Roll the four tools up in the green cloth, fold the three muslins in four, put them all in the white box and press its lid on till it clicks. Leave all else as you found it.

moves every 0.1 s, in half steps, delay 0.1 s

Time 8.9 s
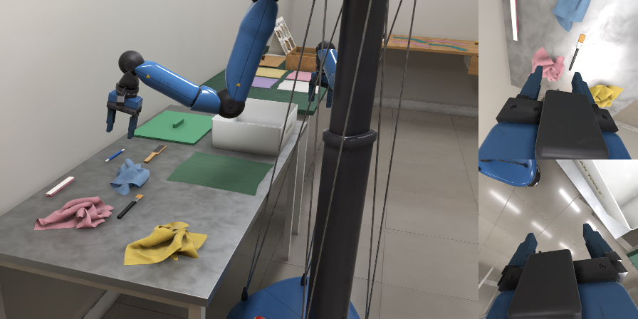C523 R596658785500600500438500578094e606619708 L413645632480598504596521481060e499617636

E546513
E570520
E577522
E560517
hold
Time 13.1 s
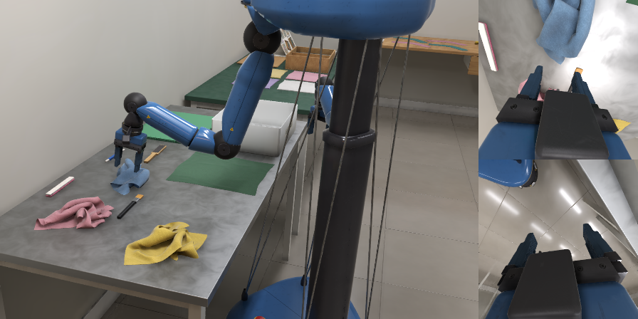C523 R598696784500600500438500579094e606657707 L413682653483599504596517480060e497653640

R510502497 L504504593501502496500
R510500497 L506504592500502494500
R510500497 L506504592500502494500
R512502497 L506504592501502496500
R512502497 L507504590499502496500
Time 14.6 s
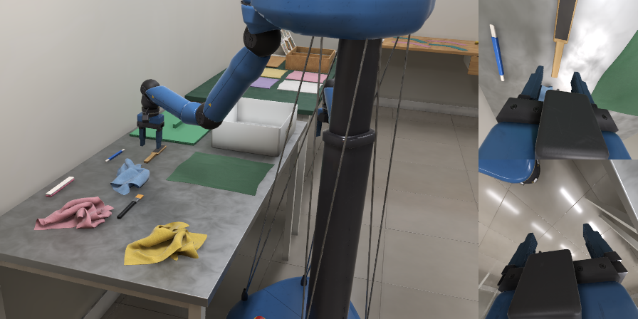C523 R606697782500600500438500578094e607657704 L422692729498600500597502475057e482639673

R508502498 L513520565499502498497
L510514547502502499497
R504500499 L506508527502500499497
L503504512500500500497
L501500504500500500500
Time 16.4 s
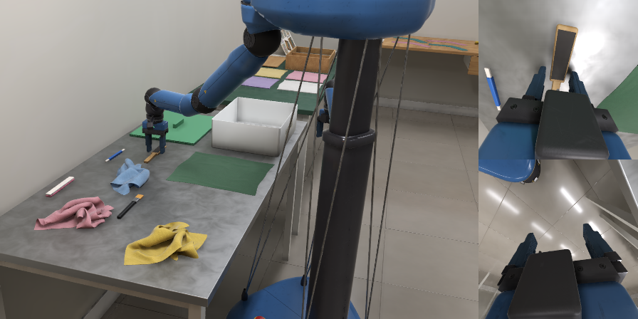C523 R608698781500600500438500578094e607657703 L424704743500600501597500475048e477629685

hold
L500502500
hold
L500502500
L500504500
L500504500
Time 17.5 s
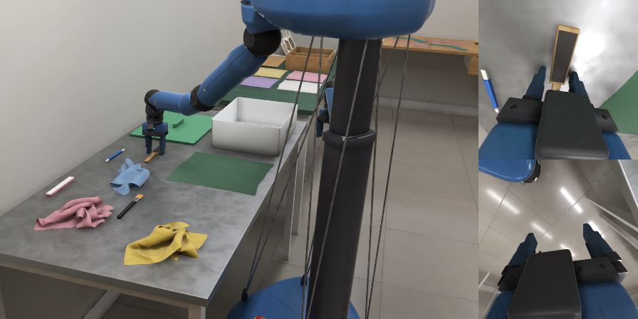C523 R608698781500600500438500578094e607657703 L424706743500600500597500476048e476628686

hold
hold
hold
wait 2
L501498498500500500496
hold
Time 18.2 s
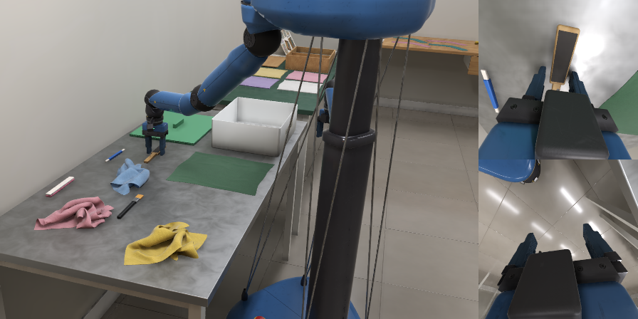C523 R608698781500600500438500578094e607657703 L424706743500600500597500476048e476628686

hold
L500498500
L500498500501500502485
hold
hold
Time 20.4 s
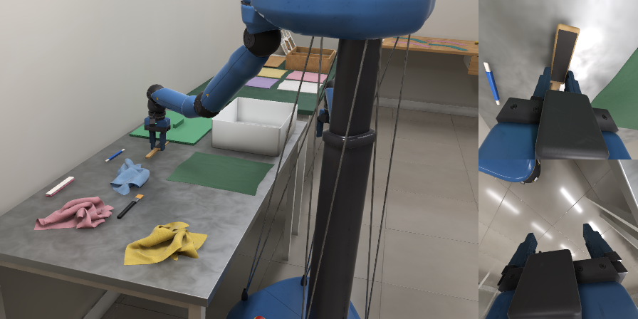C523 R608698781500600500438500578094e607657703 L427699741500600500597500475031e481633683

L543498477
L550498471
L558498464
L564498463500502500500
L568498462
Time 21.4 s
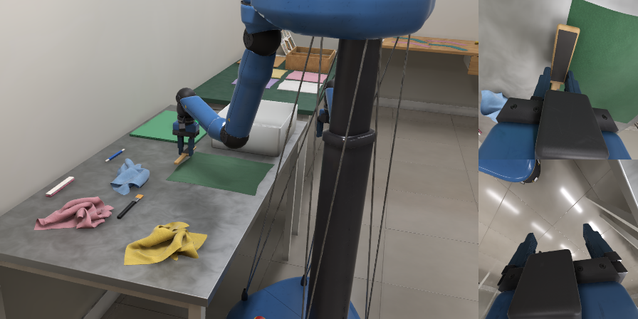C523 R608698781500600500438500578094e607657703 L459697723500600500596500474031e506652660

L555500467
L550500471
L547504474
L545508475499502498500
L541510478
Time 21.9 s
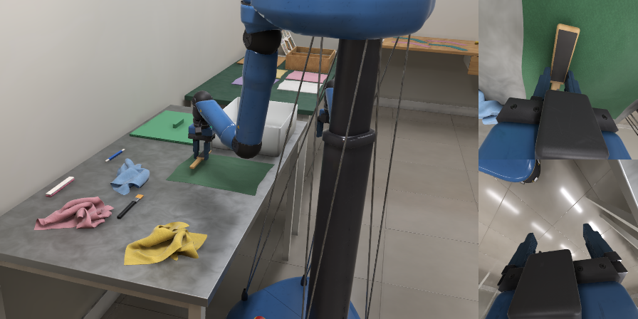C523 R608698781500600500438500578094e607657703 L474698714499600500596500473031e515656648

L538510479
L530512483
L521514488
L511514495
L504514499
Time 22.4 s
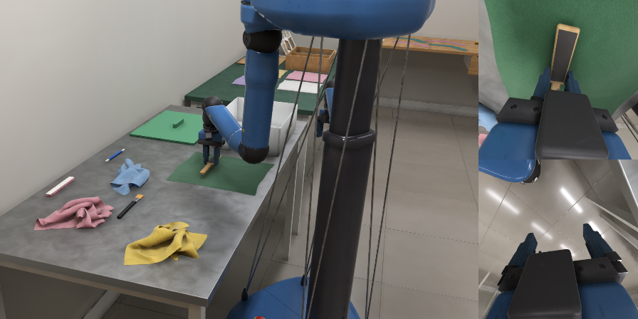C523 R608698781500600500438500578094e607657703 L483701709500600500596500472031e520657640

L500514500
L500510500
hold
hold
L500500500
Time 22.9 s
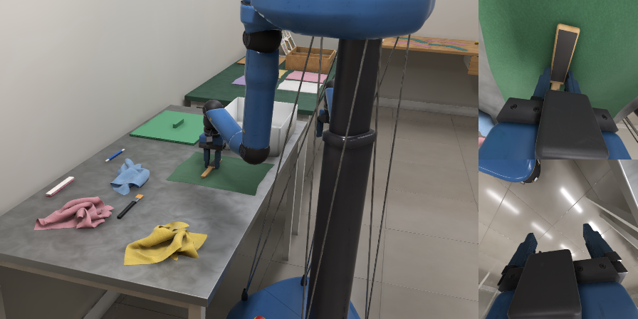C523 R608698781500600500438500578094e607657703 L484704709500600500596500472031e521657640

hold
hold
L500502500
L499504498
hold
L500500500501500502515
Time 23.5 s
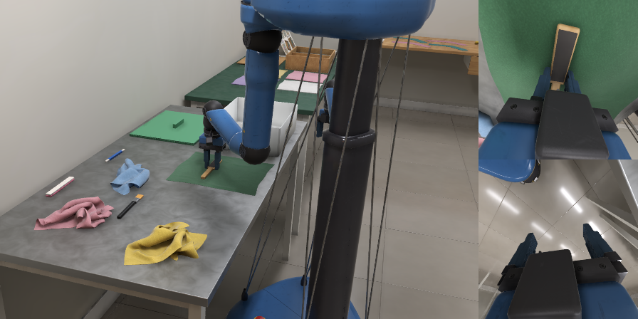C523 R608698781500600500438500578094e607657703 L484705709500600500596500472031e521657639

hold
L500498500500500500500
hold
L500500500
hold
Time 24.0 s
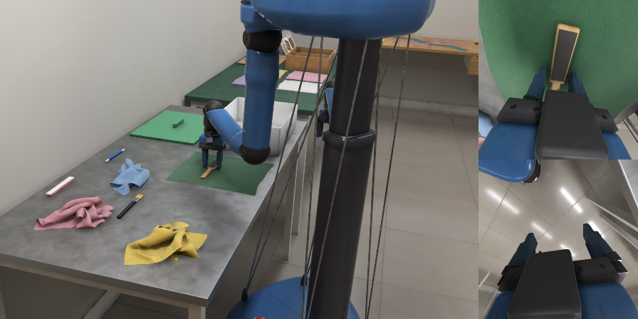C523 R608698781500600500438500578094e607657703 L484705709500600500596500472046e521657639

hold
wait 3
L498486501
L494474500501500502500
L490468501501500504500
L487464499502500506500
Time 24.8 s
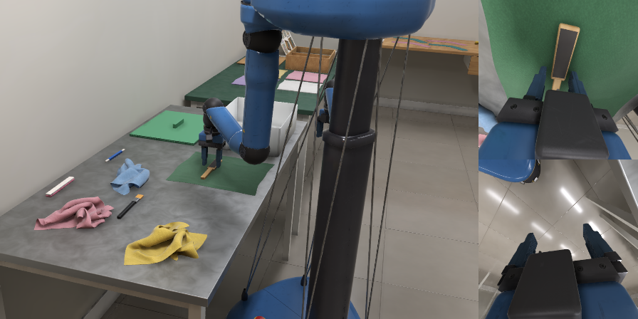C523 R608698781500600500438500578094e607657703 L483701709499600500596501472046e521657640

L482466497502500506500
L475472493501500504500
L463476486501500504500
L452478477500500506500
L441480469500500506500
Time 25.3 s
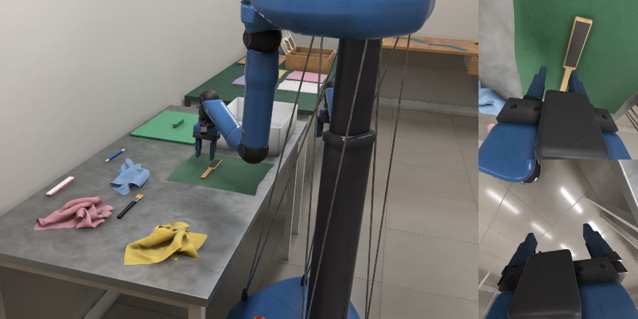C523 R608698781500600500438500578094e607657703 L475693707494600502596506472046e520657641

L433480463500500506500
L428480459498500509500
L420480454498498509500
L413480452498498509500
L411482451498500507500
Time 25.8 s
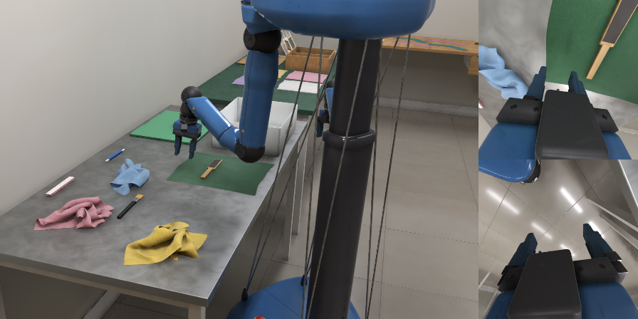C523 R608698781500600500438500578094e607657703 L455687695487599501595512473046e517656642

L411482451498500507500
L413482450498498507500
L414480454497498505500
L417480457497500505500
L420480461497500503500
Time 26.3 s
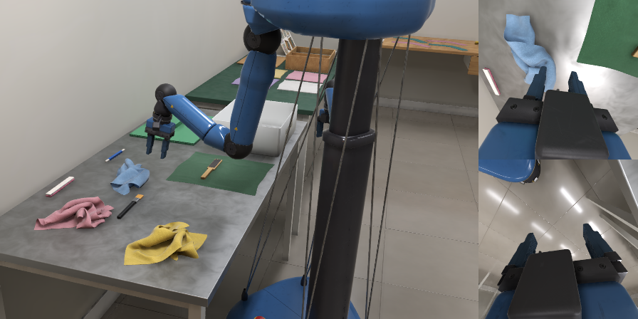C523 R608698781500600500438500578094e607657703 L431682682483598500595517473046e507655646

L423478464
L420474463496500501500
L416474462496498501500
L409472460496498501500
L407470458
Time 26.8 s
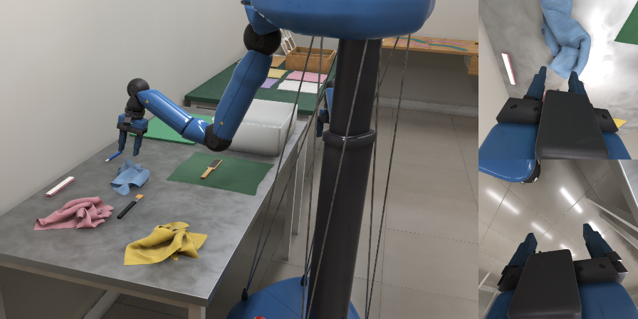C523 R608698781500600500438500578094e607657703 L408676671482598497595516473046e490650649

L405470459496500501500
L403470461
L406470463498498501500
L408470462496498501500
L413472465
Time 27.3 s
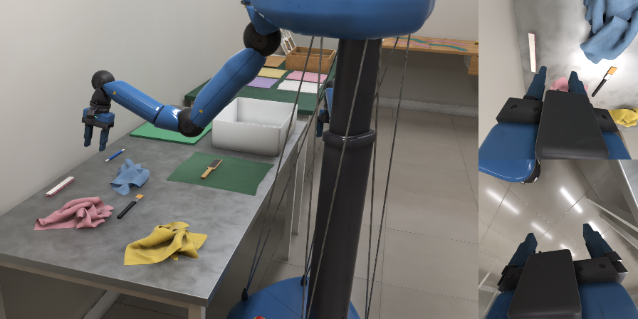C523 R608698781500600500438500578094e607657703 L382668660483598494595515473046e468638649

L418474468498500501500
L425476470498500501500
L434478473
L444482479498498501500
L455484482
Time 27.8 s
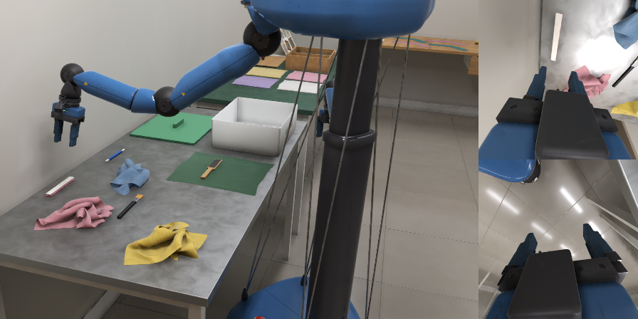C523 R608698781500600500438500578094e607657703 L361662651483598492595514473046e450621646

L469488488498500501500
L482494495
L491496498
hold
hold
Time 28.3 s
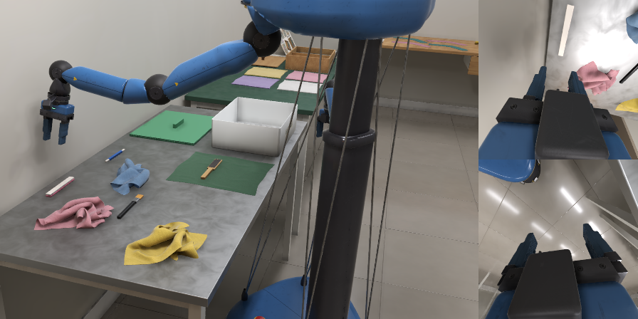C523 R608698781500600500438500578094e607657703 L354659648483598491595514474046e443611646

L500500500
hold
R500506500e500508500 L500506500e502510499
R500518500e500520500 L500520500e502522499
R500532500e500532500 L500532500e502534499
R500542500e500540500 L500542500e502542499
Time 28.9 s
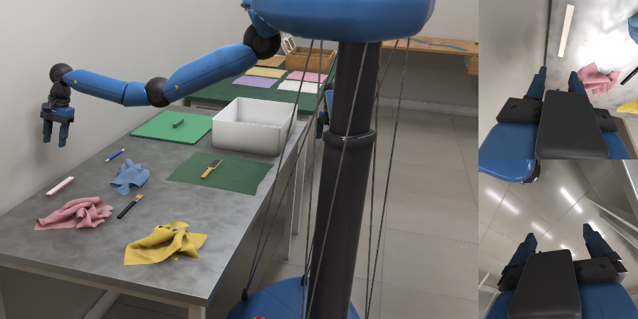C523 R608701781500600500438500578094e607659703 L354663648483598491595514474046e443613646

R500552500e499542498 L500552500e502546499
R500550500e499542498 L500550500e502544499
R500544500e499542498 L500544500e500542500
R500540500e500542500 L500540500e500542500
R500542500e500542500 L500542500e502544499
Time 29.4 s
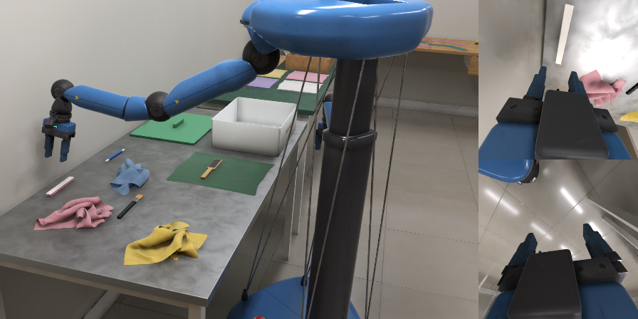C523 R608714781500600500438500578094e607670703 L354676648483598491595514474046e443625646

R500542500e500542500 L500540500e502544499
R502542499e500542500 L502540499e502544499
R502540499e500540500 L500540500e502542499
R500538500e500540500 L500540500e500542500
R500540500e500542500 L500540500e500542500
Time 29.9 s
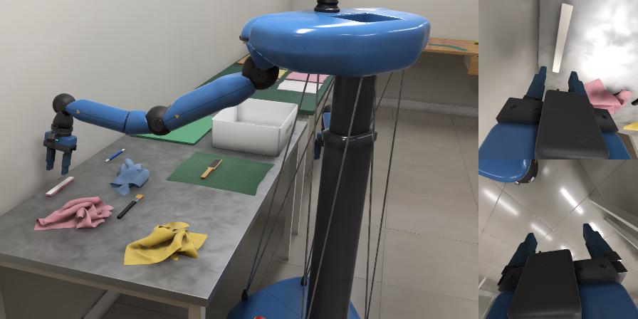C523 R608726781500600500438500578094e607682703 L354688648483598491595514474046e443637646

R500536500e501542502 L500536500e500542500
R500524500e501536502 L500524500e500536500
R500510500e501520502 L500510500e500520500
hold
hold
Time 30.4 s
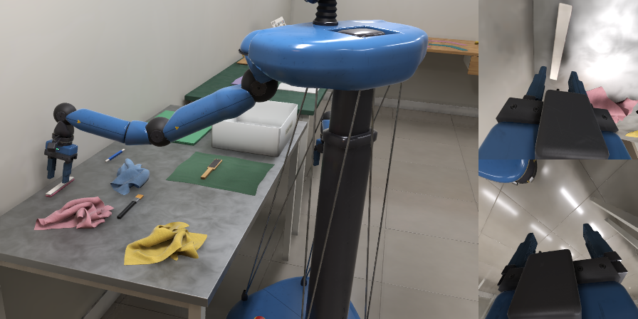C523 R608732781500600500438500578094e607692703 L354694648483598491595514474046e443646646

hold
hold
L498508499499500498497
L494514500499500496500
L492516500499500496500
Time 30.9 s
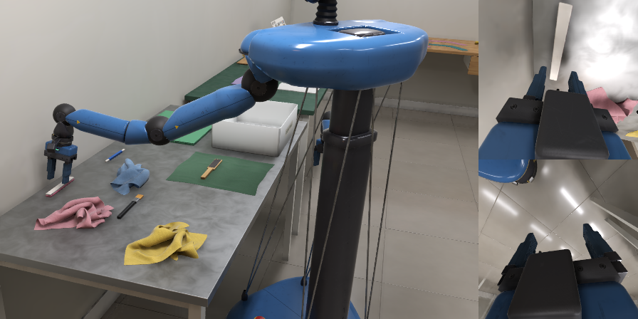C523 R608732781500600500438500578094e607692703 L354696648484598491596513474046e443645646

L492520500497500497500
L494520500497500497493
L496518499
L496516501
L498516501
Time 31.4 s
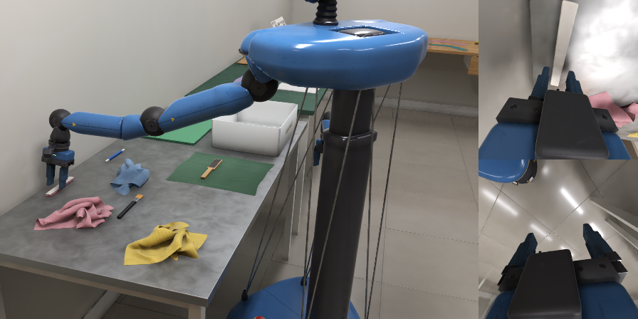C523 R608733781500600500438500578094e607692703 L352701648487599489596509473036e439638646

L498512501
L498512501
L498510501
L500506500
L500502500
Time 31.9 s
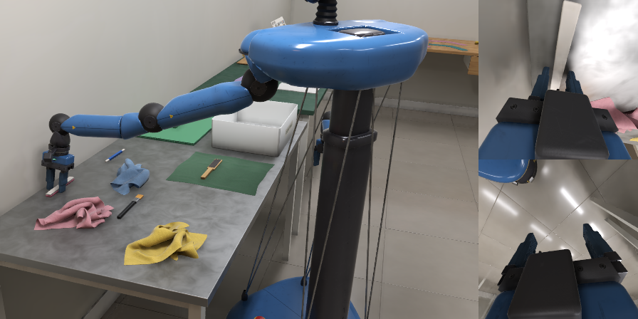C523 R608733781500600500438500578094e607692703 L352704648487599489596510473036e438635646

hold
L500500500500500500497
L500500500500500500487
hold
hold
hold
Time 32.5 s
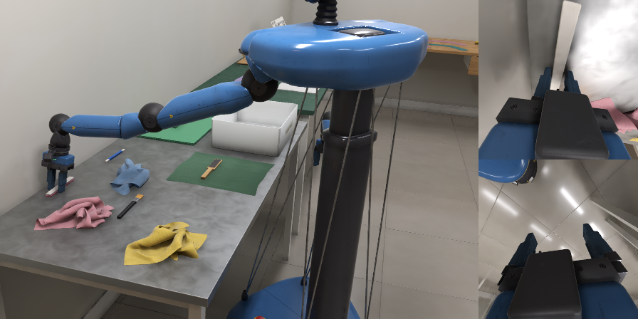C523 R608733781500600500438500578094e607692703 L352705648487599489596510473023e438634647

L500500500500500500489
hold
hold
L500500500500500500490
L500500500500500500490
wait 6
R500496500 L500498500
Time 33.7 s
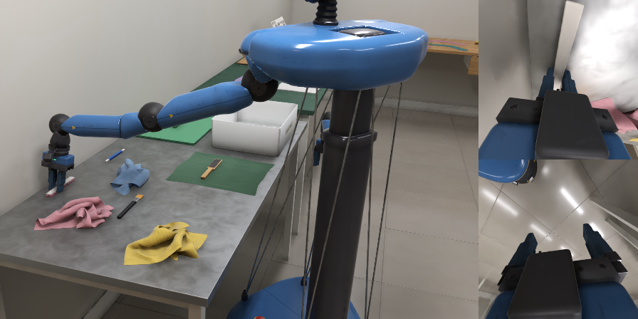C523 R608733781500600500438500578094e607692703 L352705648487599489596510473020e438634647

R500488500e500488500 L500488500e496476499
R500476500e500474500 L500476500e496462499
R500466500e500462500 L500462500e498458501
R502456499e500460500 L502456499e502462499
R502446499e501458502 L502446499e504466499
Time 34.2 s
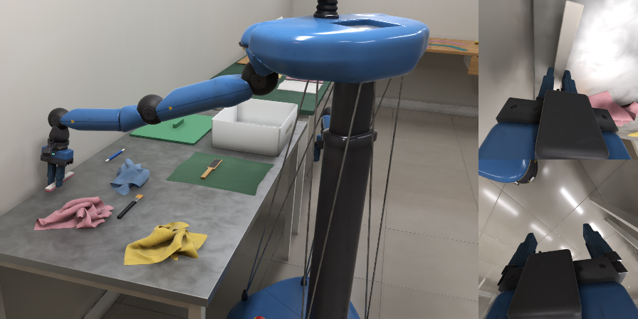C523 R608726781500600500438500578094e607687703 L351698648487599489596509473020e437628647

R500450500e501458502 L502450499e502464499
R500454500e501458502 L502454499e500460500
R500456500e500458500 L500456500e500456500
R500458500e500458500 L500456500e498454501
R500460500e500458500 L500458500e498456501
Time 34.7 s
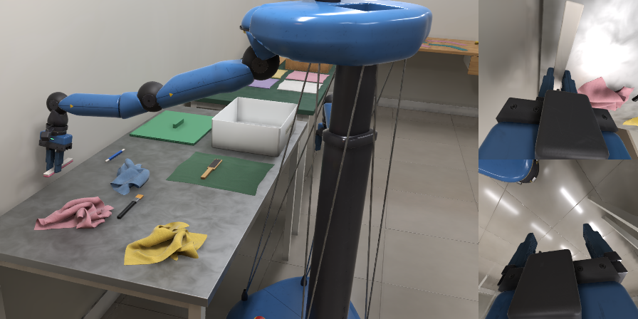C523 R608713781500600500438500578094e607675704 L351685648487599489596509473020e438617647

R500456500e500460500 L502456499e500460500
R500458500e500460500 L502456499e500458500
R500458500e500458500 L500458500e500456500
R500460500e500458500 L500460500e498456501
R500458500e500458500 L500458500e500456500
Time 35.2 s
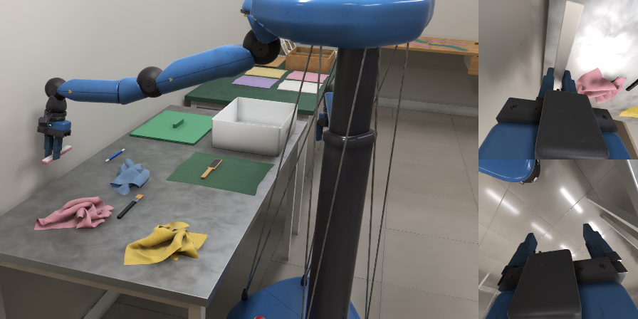C523 R608702781500600500438500578094e607663704 L351674648487599489596509473020e438605647

R500458500e500458500 L502456499e500456500
R502462499e499458498 L502462499e498452501
R502472499e499462496 L502472499e496450499
R500484500e499478498 L500484500e496468501
Le496494501
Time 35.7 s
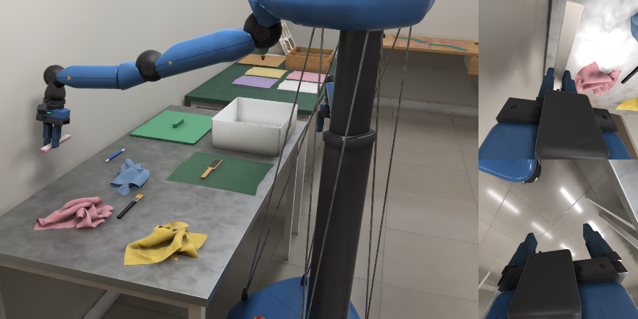C523 R608691781500600500438500578094e607651703 L352663648487599489596509473020e437592647

hold
R500498500
hold
hold
L514502504
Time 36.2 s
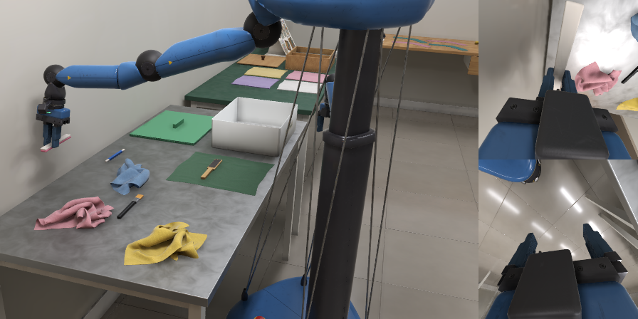C523 R608691781500600500438500578094e607650703 L352664648487599489596509473020e438592647

L530508510
L544516516501500502500
L556520519
L569524522501500502500
L576524526501500502500
